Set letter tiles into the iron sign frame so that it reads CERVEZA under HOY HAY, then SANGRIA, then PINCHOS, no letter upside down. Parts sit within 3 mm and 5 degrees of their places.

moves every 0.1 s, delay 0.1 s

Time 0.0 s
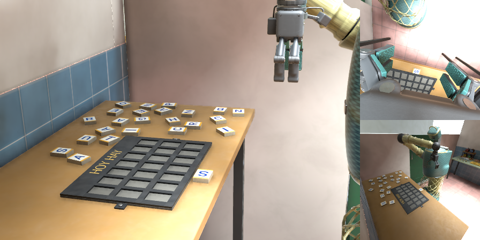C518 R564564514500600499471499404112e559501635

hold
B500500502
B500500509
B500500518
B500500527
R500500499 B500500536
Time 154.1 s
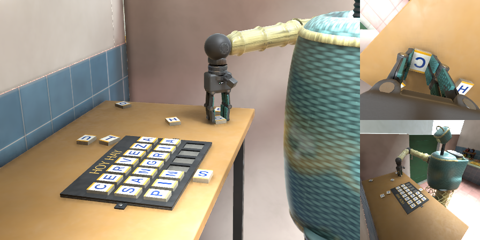C518 R532625633500600500406500466039e642560682

R499483497
R498478493500499500500
R495478484500496500500e489493500
R491481473500492500500
R486489460500489499500
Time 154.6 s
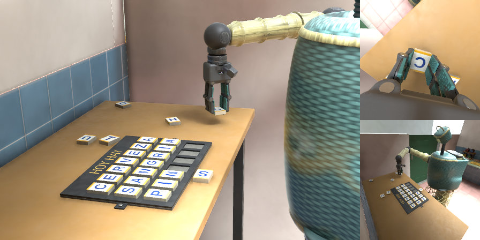C518 R531615628500600500407500463039e640557681

R482495449500486499500
R480499443500485500500e447493497
R480500442500484500500e443494494
R480501441499484500500e439496490
R479500440499484500500
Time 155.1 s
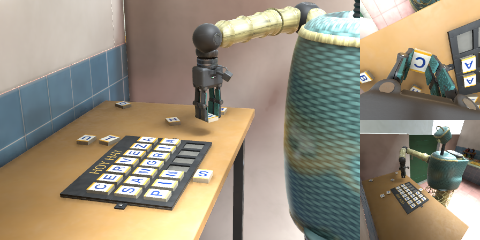C518 R520613596500600501423501436039e607551678

R479500440499484500500
R480500441499484500500e438495479
R480500441499484501500e438498475
R479500441500484501500e438498471
R479500441500484500500e439497467
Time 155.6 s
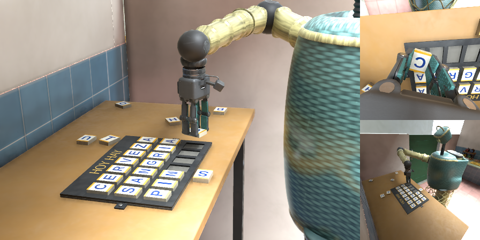C518 R509613564500600501445501416039e573548665

R480502442499484500500e444499466
R482504446499485500500e449501465
R484507453500487501500e456504467
R487510463500490501500
R490511474499493501500
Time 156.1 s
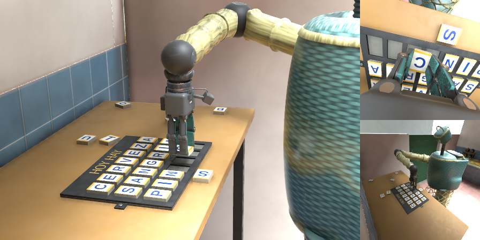C518 R500616536500600501469501405039e546548646

R494508486499496500500
R498505494
hold
R500501500
hold
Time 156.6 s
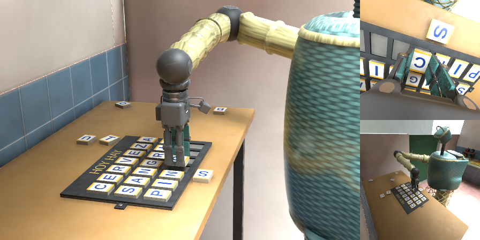C518 R499619532500600500472500404039e543550643

R500500500
hold
R501503499500499500500
R501506499
R500508500
R500508500
R501507499
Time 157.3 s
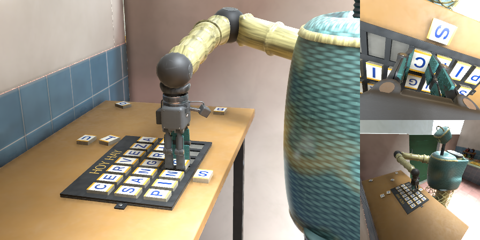C518 R499622532500600500473500404039e542552644

R501505499
hold
hold
R499500500500500500510
R499500500500500500504
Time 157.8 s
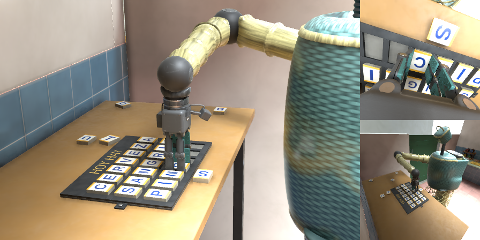C518 R499624532500600500473500404040e542552644

hold
R500496500
R501491500
R500485502500501500500
R500482506500502500500
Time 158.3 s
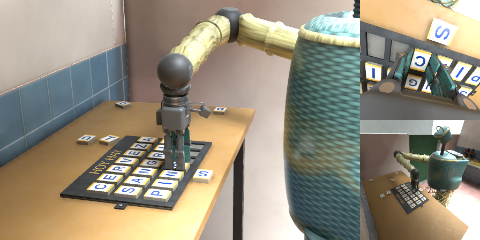C518 R499621532500600500473500404043e542551644

R499481518500505500500e515493512
R499484531500509500509e524495520
R498490546500513500500e535497529
R498496556500516500500e542502533
R497499564500518500500
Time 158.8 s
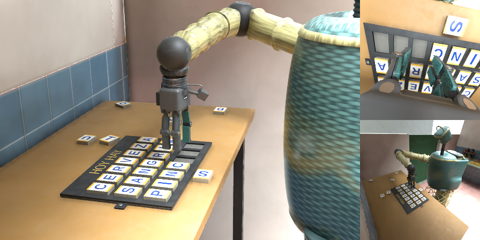C518 R498613548500600500457500409052e553548652

R497499567500518500500
R497499567501518500500
R497500567501519500500e546504524
R496500567501519500500e545506522
R497500567501519500500e542505518
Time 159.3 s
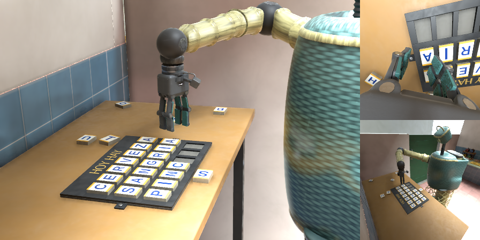C518 R496613585500600499429500430052e579550669

R497500566501519500500e539505515
R497501565501519500500
R497504561500517500500
R497507554500515500500
R497510541501511500500
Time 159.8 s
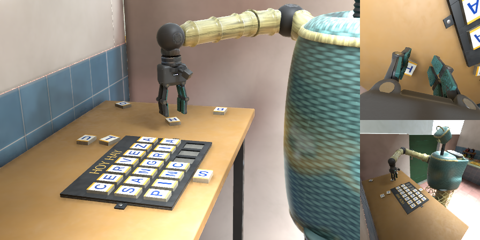C518 R495615620500600499409500458052e600553677

R498510529501508500500
R498508516501505501500
R499506507
R499503501501501500500
hold
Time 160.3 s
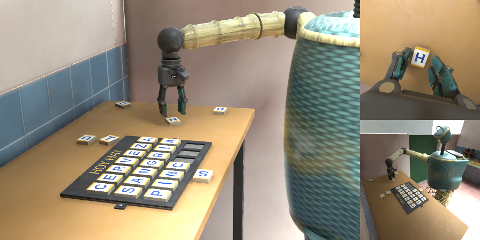C518 R494619632500600500405500468052e605555678

hold
hold
R501504500
R501509500
R500512500
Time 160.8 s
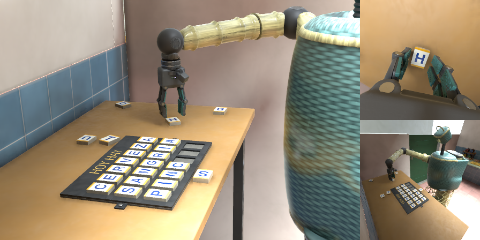C518 R494621632500600500405500469052e605555678

R500512500e499510501
R500509500e500508501
R500505499500499500481
hold
R500500499500500500500
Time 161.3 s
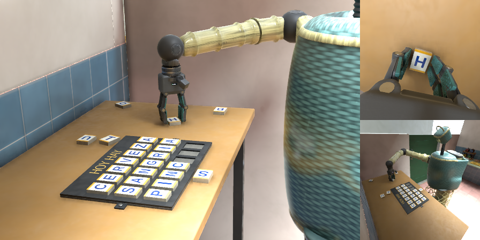C518 R494625632500600500405500468047e605558679

hold
R500499500
R499495500
R499490499
R500483497500501500500
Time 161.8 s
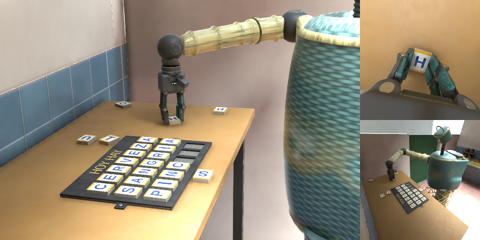C518 R494624632500600500405500468039e605558679

R501479494500504500500
R502478486500510500500
R502481476500517500500
R503489465500525500500e489491496
R504495457500531500500e484494495
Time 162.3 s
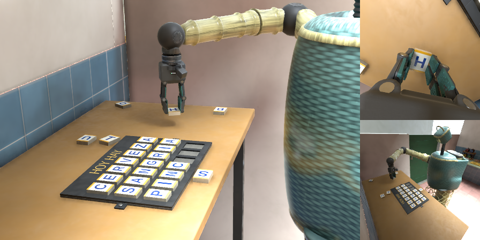C518 R495614622500600500400500493039e602551677

R505499451500534500500
R504500449499536500500
R504500448499537500500
R505500449499538500500e473488488
R505500449499537500500e471488486
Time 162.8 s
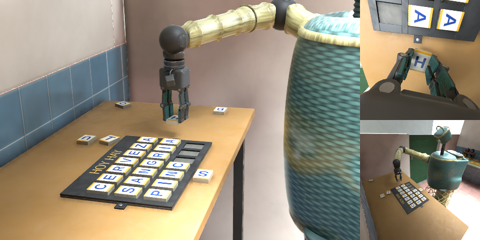C518 R497613597500600501414499551039e592546673

R505500449499537500500e470488485
R505500449500537500500e468487483
R505500449500537500500
R505500449499537500500
R504501450499536500500
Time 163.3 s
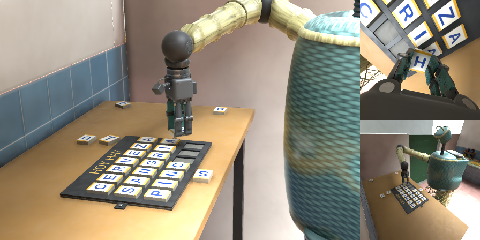C518 R501614566500600501474499597039e572536661

R504504454500534500500e468488477
R503508459500531500500
R502510469499523500500
R502510478499516500500
R502508487500510501500
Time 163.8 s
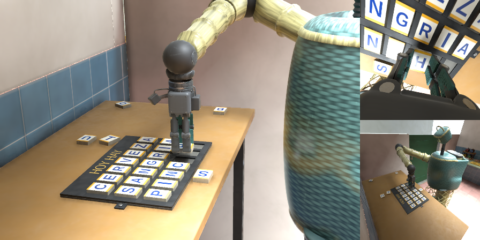C518 R503618547501600500523500597039e557532650

R500505494500505501500
R500502498
hold
hold
hold
R500503500
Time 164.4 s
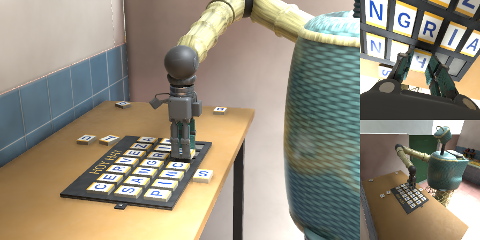C518 R503619545500600500528500596039e556532649

R499506500
R499507499
R499507499
R500507500
R500505500
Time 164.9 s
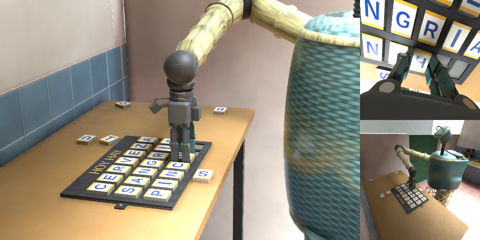C518 R502622545500600500527500596039e555533649

hold
hold
R500500499500500500510
R500500499500500500504
hold
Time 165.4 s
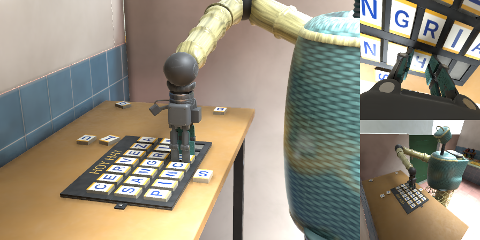C518 R502624545500600500527500596043e554534649

R500496500
R500492500
R499487502e505497503
R498483506500499500500
R494483516500497500500
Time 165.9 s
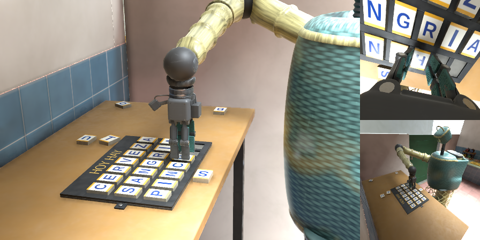C518 R502619546500600500527500596043e555532649

R489485527500494500523
R484490540500491500500
R480496550500490500500e526512522
R477499556500489500500e527516523
R476500559500488500500e525514519
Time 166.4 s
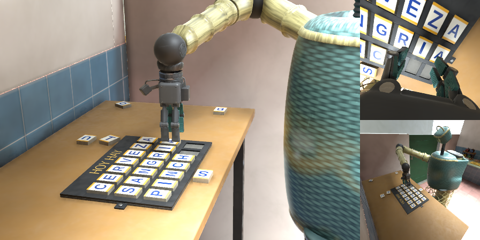C518 R494614565500600500513500599066e566533657

R476500559500487500500e522514516
R476500558501487500500e520511514
R476499560501488500500e517510511
R476499560501488500500e515510510
R476500559501488501500e511510508
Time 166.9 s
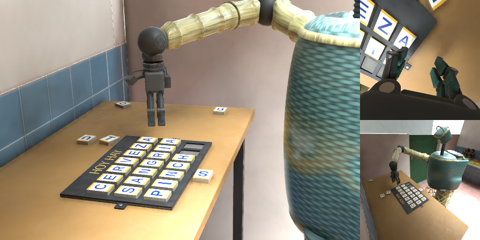C518 R481614598501600499490501599066e578541666

R476500559501488501500e508509506
R476500559501488500500e504509504
R476500559501488500500
R475500560501487501500
R475499559501487501500
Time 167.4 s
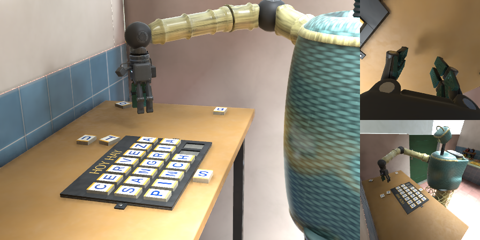C518 R468614631501600499467501594066e582546669

R475499559501488501500
R475500559501488501500
R475501559501488500500
R476501557501488500500e480511492
R477503553502489501500e479514492
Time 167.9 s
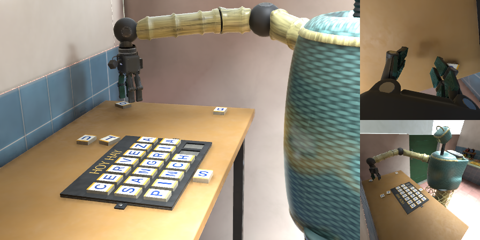C518 R455614664501600499446502584066e576550667

R480507547502490501500e477511490
R484509537501492501500
R488510525501495501500
R492508513502497501500
R496506505
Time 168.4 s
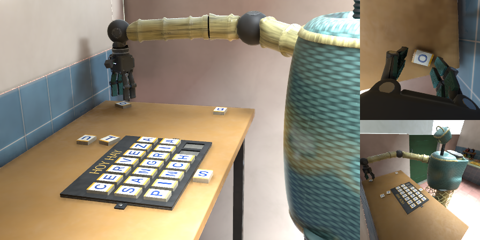C518 R447619684500600499434501575066e566557663

hold
hold
hold
hold
R499504500
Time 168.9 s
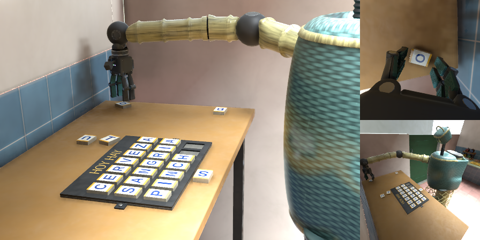C518 R446620685500600500434500575066e565557662

R499509500
R500513500
R500513500
R500509500
R500505499500499500482
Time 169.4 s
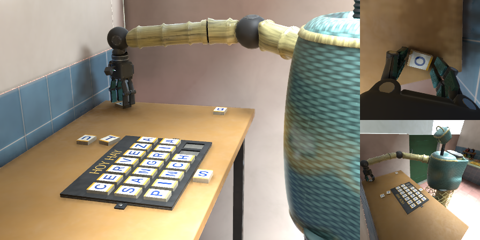C518 R446625685500600500434500575066e565560662

hold
R500500500500500500500
hold
R500499499
R500495499
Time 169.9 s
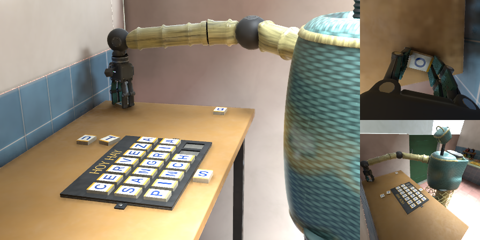C518 R446626685500600500433500574054e564560662

R500489499
R501481497
R503477493
R508477484500498500500
R513480473500496500500
